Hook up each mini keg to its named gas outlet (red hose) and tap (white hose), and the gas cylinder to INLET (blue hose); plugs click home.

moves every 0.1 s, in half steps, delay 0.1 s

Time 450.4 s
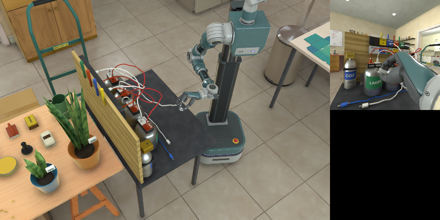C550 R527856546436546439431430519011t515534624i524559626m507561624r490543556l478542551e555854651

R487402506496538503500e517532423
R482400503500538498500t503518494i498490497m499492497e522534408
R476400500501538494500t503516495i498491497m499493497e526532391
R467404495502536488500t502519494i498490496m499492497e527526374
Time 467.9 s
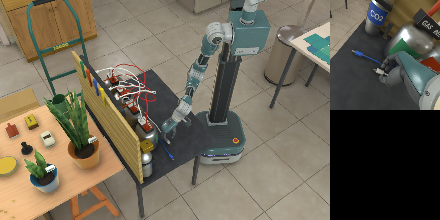C550 R511903524504599489407500463022t515528624i524565625m506566626r490541566l479540559e556862618

hold
R493514497498498502500
R489528494498496502500
R493534495
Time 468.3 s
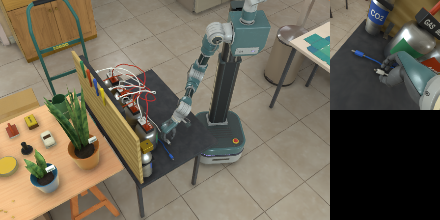C550 R509906523504599489408499462022t515528624i524565625m506566626r490541566l479540559e555862618

R500530500
R503518504500500500500
R503506504
hold
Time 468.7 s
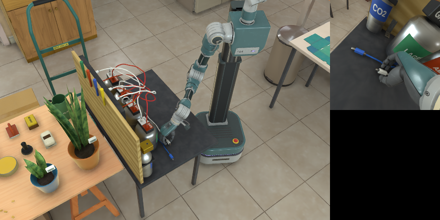C550 R509910522503599489408499461022t515528624i524565625m506565625r490541566l479540559e556862618

hold
R505508503t500505500i500495500m500496500
R505512503
Rt500505500i500495500
Rt500506500i500495500m500496501
Rt500501500i500495500m500501501
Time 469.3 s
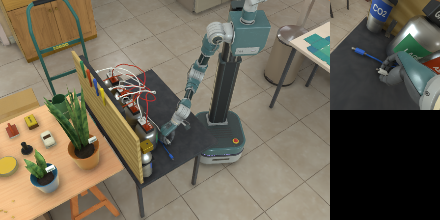C550 R509910522504599488408499461015t515531625i524560626m506562625r490541566l479540559e556862618

R503514504t501508498i499497499m500499500
Rt502521493i498493497m499494497r500500498l500500498
Rt504533486i497487494m499488494r500500497
Rt505535484i497485493m499486493r500500497l501500497
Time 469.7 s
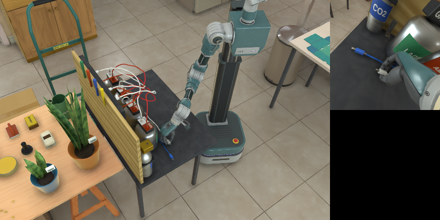C550 R509910522504599489408499461012t514533625i524559625m506561624r490541565l479540558e556862618

Ri497483493m500486494r500500497
Rr500500497l501501498
Rm499486494r500500497l500500498
R503510504t504531486i496484493m498487494r500500497l500500498
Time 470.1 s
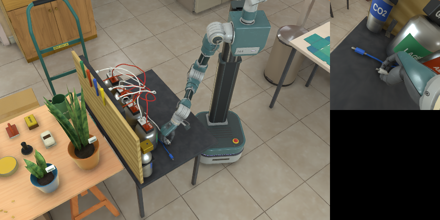C550 R509910523504599489408499461011t515534624i525559625m507560624r490540561l479540555e556862618

R500504502t503528488i496486494m499488495l500500498
R500496500t503526490i497486495m499489496r500501497l500501498
R500484500t503525490i498487495m500490496l500501498
R502476500t503524491
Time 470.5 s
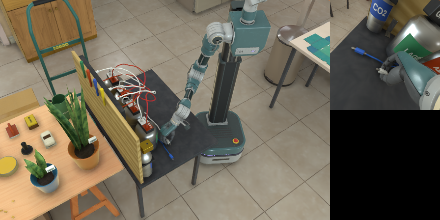C550 R509910522504599489408500461011t515534624i523559625m506561625r490541558l479541552e555863617

R502480502t502520493i498489496m500491497r500501499l500501499
R502492502t501516495i499491497m499493498l500501499
Rr499501499
Rt502516495m499494497r499501499
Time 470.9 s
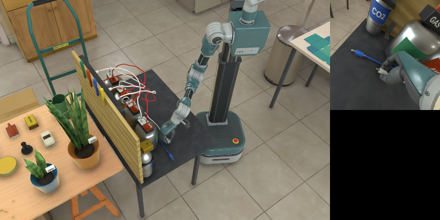C550 R509907522504599489408499461012t514533624i524559625m506561625r490542557l478542551e555862617

Ri499492497
R505494505500502500500
R520470527497508507500e499498531
R538444551495516517500e489492562
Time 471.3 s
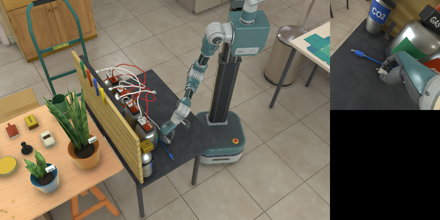C550 R510906523504599489407499463012t514533624i524559625m506561625r490543556l478542551e556862620

R542434564494520525500e490490568
R536436561494520529500t502519494i498491497m500492497e493490558
R525440559497520533500t502521492i498490496m500491496r500501500e495490545
R519438558497520535500t502522492i498489496e506492538
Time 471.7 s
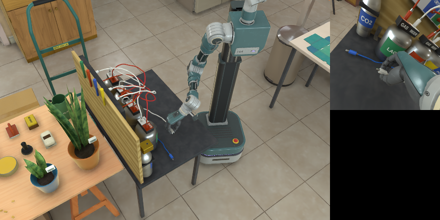C550 R516894534487598485405483474012t514533624i524559625m506561625r490543556l478542551e554861630

R513438557499522535500e506494529
R509436557501524534500e503494522
R504434556501524534500e504496514
R502432554501524532500e510500511
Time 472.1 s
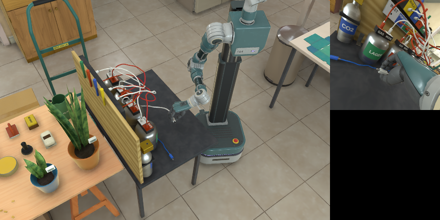C550 R518879547458590489410457491011t514533624i525559625m507561625r490543556l478542551e556859638

R500428555501526530500e509502503
R496424553503528530500e506502497
R490418552502530528500e500504488
R485414549502532526500e495504481
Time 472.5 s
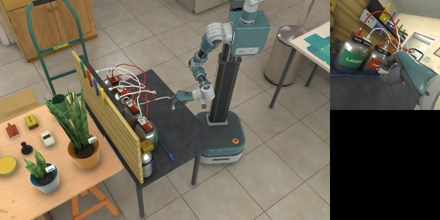C550 R516863559439579500421439507011t514533624i525559625m507561625r490543556l478542551e557860638

R478408544501534522500e508510471
R472402539501534520500e524514458
R463400536498534514500e534520442
R454400531496534511500e509516426
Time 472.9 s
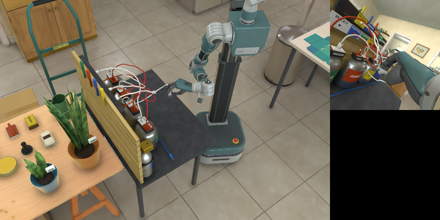C550 R511844569430569516435428524011t514533624i525559625m507561625r490543556l478542551e561862630

R441404523492532503500e493510404
R430408517488530498500e483502387
R419416512485528492500e467490376
R412424509480526489500t503521492m499490495e469478361
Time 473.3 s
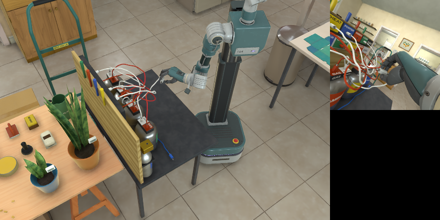C550 R498824574435571526442431543011t514533624i525559625m507561625r490543556l478542551e558863607

R408438506475522484500e486464344
R413454503475516482500e497452349
R446474502484510488500e498462405
R480488501e499484466
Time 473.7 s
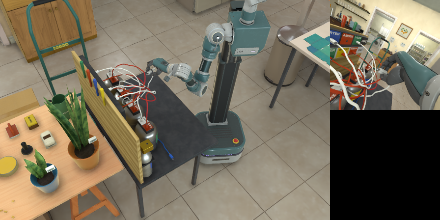C550 R480814574449583522442447562011t515533624i525559625m506561624r490543556l478542551e556854579

R498496502498500502500
hold
hold
hold
